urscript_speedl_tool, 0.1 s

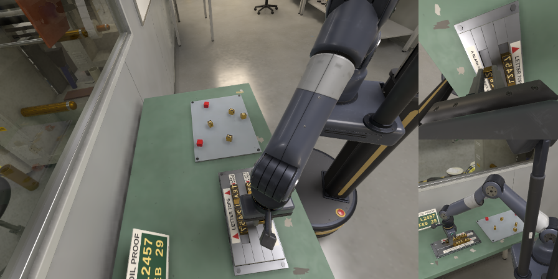R 85 544 181, 0 100 0, -99 0 -11, 20. Base. Camera 594, -7 75 66, 100 10 0

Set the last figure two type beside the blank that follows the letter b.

speedl(in_tool([-0.002, -0.001, 0.043, 0.00, 0.00, 0.00]), a=5)
rq_move(255)
set_base([0.000, 0.000, 0.00])
